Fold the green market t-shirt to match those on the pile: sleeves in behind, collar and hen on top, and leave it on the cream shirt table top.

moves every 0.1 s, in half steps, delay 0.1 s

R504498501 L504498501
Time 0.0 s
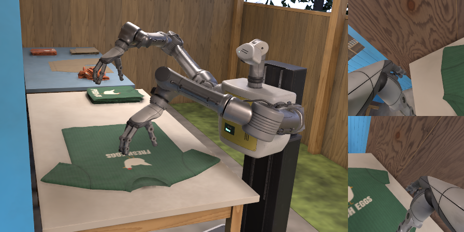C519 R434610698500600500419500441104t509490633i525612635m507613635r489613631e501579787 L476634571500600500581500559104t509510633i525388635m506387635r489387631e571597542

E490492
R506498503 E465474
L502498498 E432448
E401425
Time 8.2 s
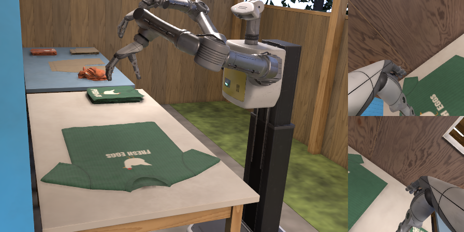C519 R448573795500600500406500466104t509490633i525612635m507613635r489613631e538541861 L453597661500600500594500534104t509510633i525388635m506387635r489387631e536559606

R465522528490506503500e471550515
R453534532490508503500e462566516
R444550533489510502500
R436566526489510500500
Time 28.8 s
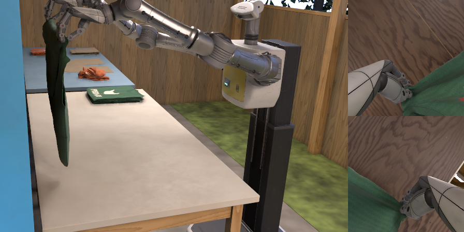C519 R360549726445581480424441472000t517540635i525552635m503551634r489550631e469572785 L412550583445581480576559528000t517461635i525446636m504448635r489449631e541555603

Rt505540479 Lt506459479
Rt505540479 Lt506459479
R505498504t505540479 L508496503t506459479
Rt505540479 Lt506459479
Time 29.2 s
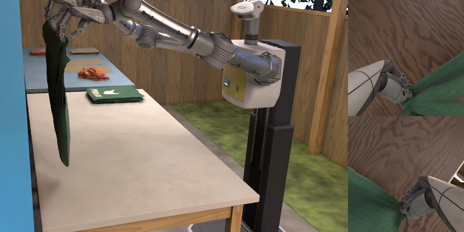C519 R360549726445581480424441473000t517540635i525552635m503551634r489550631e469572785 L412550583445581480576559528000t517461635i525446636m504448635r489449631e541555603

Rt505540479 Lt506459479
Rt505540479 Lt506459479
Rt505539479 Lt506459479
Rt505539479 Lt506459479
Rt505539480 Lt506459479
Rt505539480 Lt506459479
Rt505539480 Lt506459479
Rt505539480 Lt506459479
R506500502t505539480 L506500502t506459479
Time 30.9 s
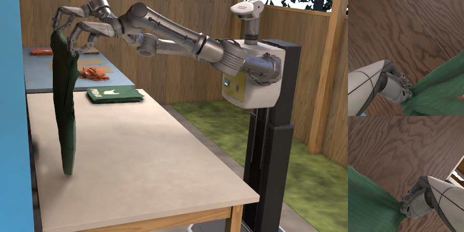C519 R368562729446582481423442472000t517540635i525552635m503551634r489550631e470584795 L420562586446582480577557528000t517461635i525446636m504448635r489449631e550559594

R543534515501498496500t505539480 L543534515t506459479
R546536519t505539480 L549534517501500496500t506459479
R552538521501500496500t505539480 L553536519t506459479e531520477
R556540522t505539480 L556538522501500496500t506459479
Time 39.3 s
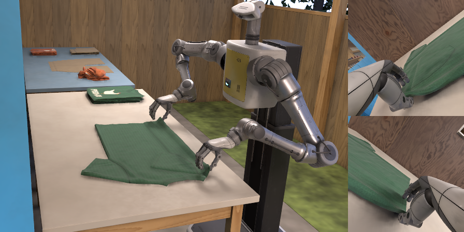C519 R488678774468594489411466468039t514523634i525578636m507578635r489578631e518598864 L540677629469594489588533533039t514477634i525422635m507422635r489421631e661665643

R501486498e494484498 L501494496500502500500e494504500
R501488492499498497500e464468481 Le496502499
R500486494e439444463
R496484505503500499500e442436460 Le500498500
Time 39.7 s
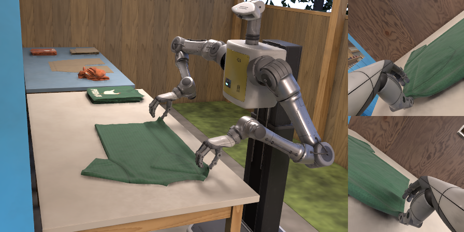C519 R487675773469594489411467468039t514523634i525578636m507578635r489578631e515593863 L540676629469594489589533532039t514477634i525422635m507422635r489421631e659667645

R497488508e468458476
R501494504 L502498501
hold
hold
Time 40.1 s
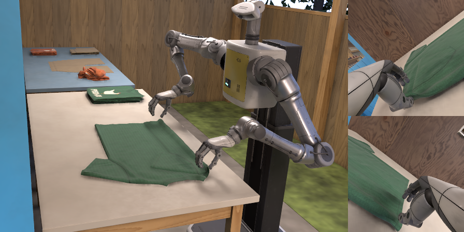C519 R487673774470595489411468467039t514523634i525578636m507578635r489578631e507584858 L540676629469594489589533532039t514477634i525422635m507422635r489421631e659667645

hold
hold
hold
hold
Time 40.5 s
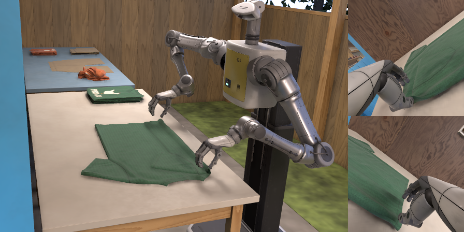C519 R487673774470595489411468467039t514523634i525578636m507578635r489578631e507584858 L540676629469594489589533532039t514477634i525422635m507422635r489421631e659667645

R501492496499500497500e471474475 L508498494501502496500e505488479
R497486501e452444455 L514498490502504494500e509476457
R495484502503500499500e469452468 L515498486503506492500e511468445
R499492504503500499500e493478491 L515498486503506491500e509468444
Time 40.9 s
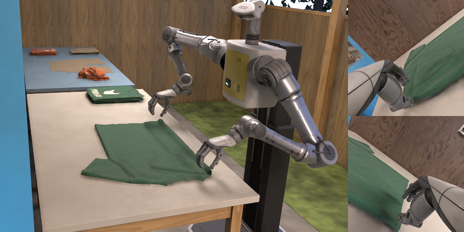C519 R486671774471595488411469467039t514523634i525578636m507578635r489578631e502578853 L542676628471595491590530530039t514477634i525422635m507422635r489421631e660665640

R503496503 L513496492e504478463
Le501492485
hold
hold
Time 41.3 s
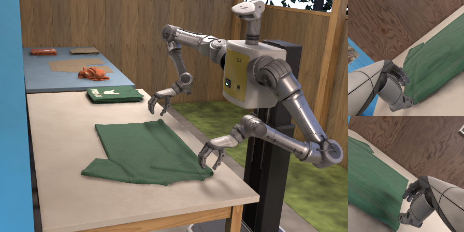C519 R486670774472595489411470467039t514523634i525578636m507578635r489578631e501576852 L544675627475596492592526529039t514477634i525422635m507422635r489421631e662660633

hold
hold
R502494501 L502494501
R502482501e498482499 L502482501e498484499
R502466501e498466499 L503466499e498468499
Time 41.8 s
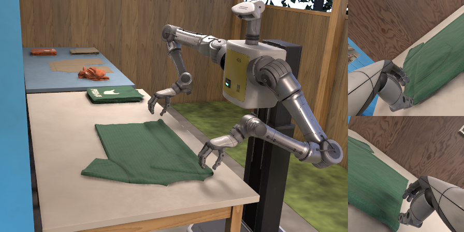C519 R486670774472595489411470467039t514523634i525578636m507578635r489578631e502575852 L543675627475596492592526529039t514477634i525422635m507422635r489421631e662660632

R503452499e503456503 L503454499e495458496
R503450499e507456505 L502452501e494460494
R502456501e502458501 L502456501e497462497
R502460501e500462500 L502460501e498462499
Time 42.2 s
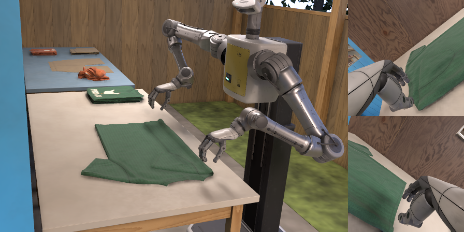C519 R486661774472595489411470467039t514523634i525578636m507578635r489578631e503567853 L543666627475596492592526529039t514477634i525422635m507422635r489421631e661652631

R500460500e500462500 L502460501e498460499
R502460501e498462499 L503460499e498460499
R502466501e495466496 L503468499e501462504
R502480501e490476492 L502482501e503470510
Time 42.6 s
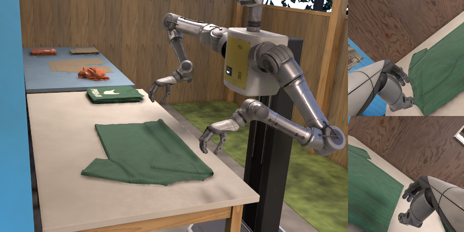C519 R486654774472595489411470467039t514523634i525578636m507578635r489578631e503558853 L543659627475596492592526529039t514477634i525422635m507422635r489421631e661644631

L502494501e501484509
hold
hold
R503496499
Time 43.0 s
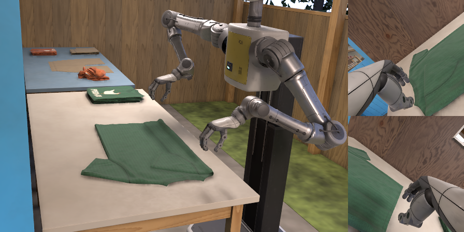C519 R486651774472595489411470467039t514523634i525578636m507578635r489578631e501556852 L543656627475596492592526529039t514477634i525422635m507422635r489421631e662640633

hold
R501498498
R494502498502498501500
R485506495505496504500e494506498
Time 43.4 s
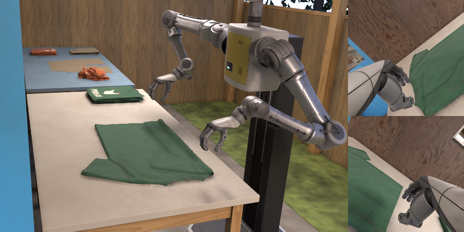C519 R486650774472595489411470467039t514523634i525578636m507578635r489578631e501556852 L543656627475596492592526529039t514477634i525422635m507422635r489421631e662640633

R472512490509496505500e489516494
R461516484513496507500e483526488
R449518476514494507500e478528484
R439518470516494510500e476536479
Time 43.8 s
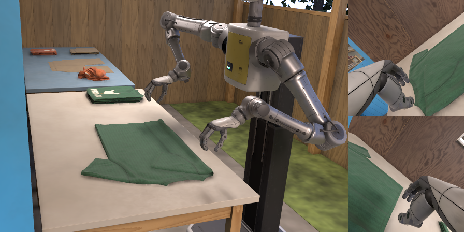C519 R480653772469595494413469462039t514523634i525578636m507578635r489578631e499559850 L543656627475596492592527529039t514477634i525422635m507422635r489421631e662640633

R430518463516494510500e473540475
R424516456516494508500e476550472
R418514450516496508500e478558473
R416510445515500505500e478564471
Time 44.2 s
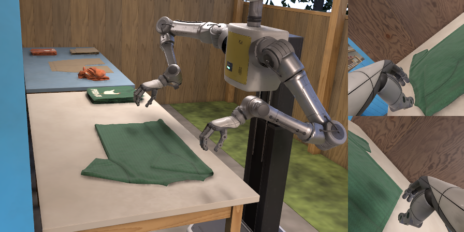C519 R464658765464593504416470455039t514523634i525578636m507578635r489578631e493567845 L543656627475596492592526529039t514477634i525422635m507422635r489421631e662640633

R416504443512502502500e480566465
R417500445509504499500e487566472
R421498449506506496500e493574472
R425496454501506492500e499578472 L502498501
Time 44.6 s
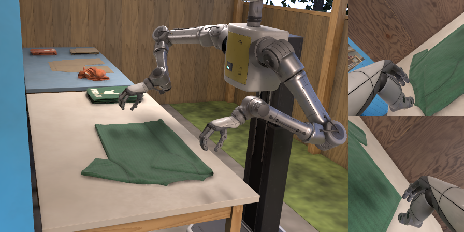C519 R446660753464592514416474453039t514523634i525578636m507578635r489578631e489581838 L543656627475596492592526529039t514477634i525422635m507422635r489421631e662640633

R430496465498506489500e505576474
R437496475495508485500e509574475
R444496484491508482500e512568479
R451498493490506481500e516566480
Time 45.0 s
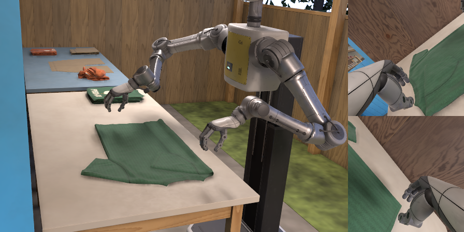C519 R431659746474595515411482458039t514523634i525578636m507578635r489578631e490596833 L543656626475596492592526529039t514477634i525422635m507422635r489421631e662640633

R460502501489506483500e519562483
R468504508487506483500e520556486
R474504512486504485500e519548488
R481504512488504487500e518538491
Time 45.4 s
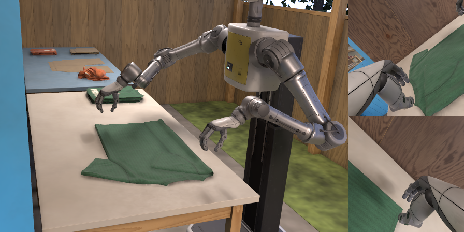C519 R423660745487599509408491462039t514523634i525578636m507578635r489578631e493608829 L543656626475596492592526529039t514477634i525422635m507422635r489421631e662640633

R485504512491504490500e514530490
R490504509494502494500e511522493
R495502507495502496500e506514496
hold
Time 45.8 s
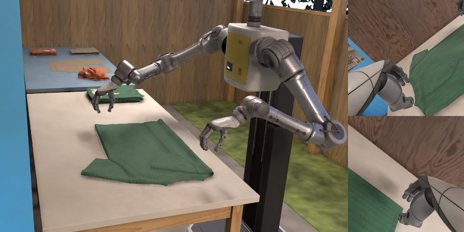C519 R419662747498600500406498465039t514523634i525578636m507578635r489578631e496615828 L543656627475596492592526529039t514477634i525422635m507422635r489421631e662640633

hold
hold
hold
hold
L496496505504500501500
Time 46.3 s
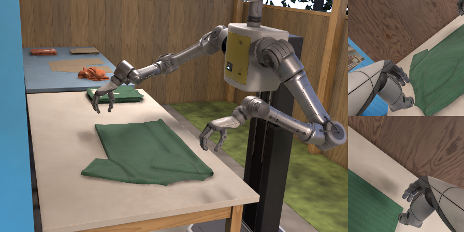C519 R418662747499600499406498466039t514523634i525578636m507578635r489578631e497616828 L543656627475596492592526529039t514477634i525422635m507422635r489421631e662640633

L487494512513500507500e489504494
L473490522523498512500e486506493
L461482531534498518500e480508491
L453472538546496525500e474512491
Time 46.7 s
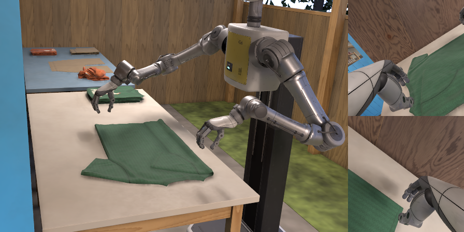C519 R418662747498600499406498466039t514523634i525578636m507578635r489578631e497616828 L539654630469595504590528533039t514477634i525422635m507422635r489421631e660641632

L443462541560494530500e470514489
L437450541572492532500e462516487
L431434539584492534500e457516485
L427418527596490534500e450516485
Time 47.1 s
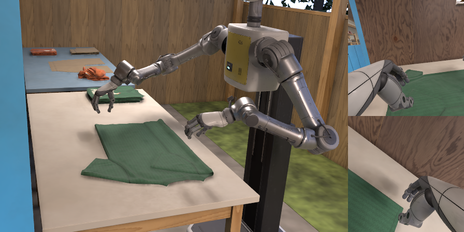C519 R418662747498600499406498466039t514523634i525578636m507578635r489578631e497616828 L525644641449575542582527550038t514477634i525422635m507422635r489421631e654644630

L425406508609486534500e446516485
L426400482620484532500e442518484
L426400451632484530500e436518484
L426408416643482527500e429516484
